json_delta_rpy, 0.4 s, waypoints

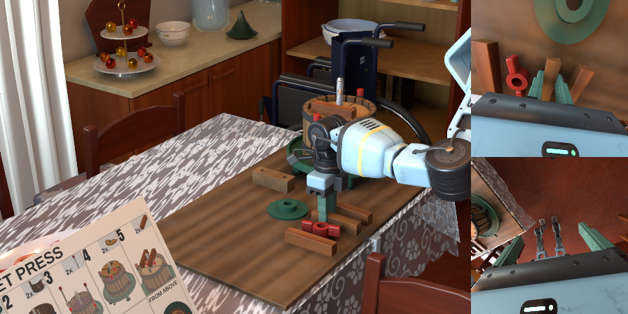R 419 -100 418, 0 0 -100, 0 -100 0, 110. L 251 581 38, -1 0 -100, 29 -96 0, 23. Base. Camera -861 1655 906, 73 -54 -42, -60 -80 -3

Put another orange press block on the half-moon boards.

{"left": {"position": {"x": 7.8, "y": -8.0, "z": 46.1}, "grip": 0.12}}
